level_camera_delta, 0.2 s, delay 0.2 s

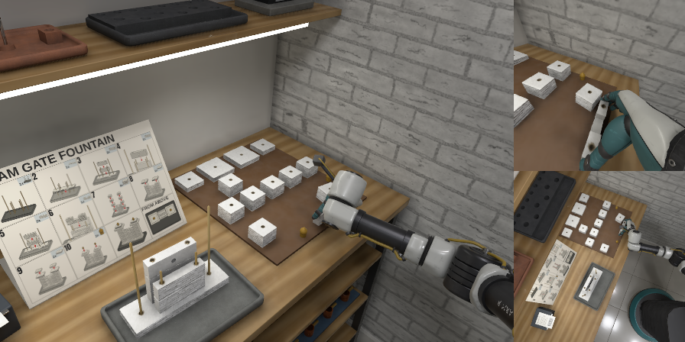R 250 727 909, -30 91 30, 70 0 71, 96, tips 15 -18 120, 21 110 122, 4 110 123, -12 106 122, -28 102 103. Base. Camera 1575, 3 56 83, 100 -6 0

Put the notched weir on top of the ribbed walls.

R500456499500500500500t500503500i500495502m500499500r500500500l499502499 B500500500
